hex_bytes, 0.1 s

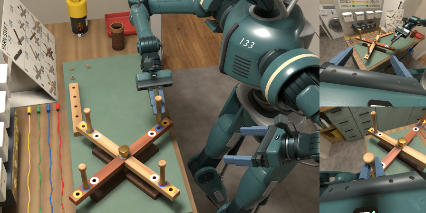R -6 1038 1084, 16 61 -78, -98 1 -20, 14. L 190 891 804, -84 39 38, 45 11 88, 110. Base. Camera 1221, 0 69 73, 100 0 0

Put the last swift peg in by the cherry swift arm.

7F8800805800800800FFF800800800800800800000800800800
